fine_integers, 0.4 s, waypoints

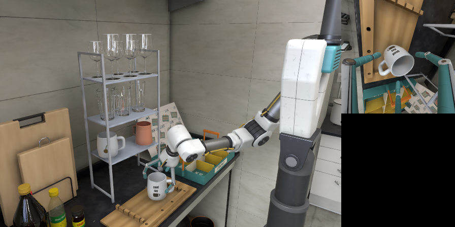R 519 87 115, 46 -13 -88, 84 -27 48, 115, tips 0 -63 199, 56 32 199, -55 32 199. Base. Camera -143 823 746, 60 -74 -31, -77 -63 1
51859,8652,11514,21892,16100,4251,11522,0,-6345,19926,5577,3222,19929,-5546,3229,19926,0,0,0

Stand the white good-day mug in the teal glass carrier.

52957,8523,14362,25511,15461,1672,9675,0,-5365,19925,4604,2703,19926,-4571,2609,19923,-11,0,0
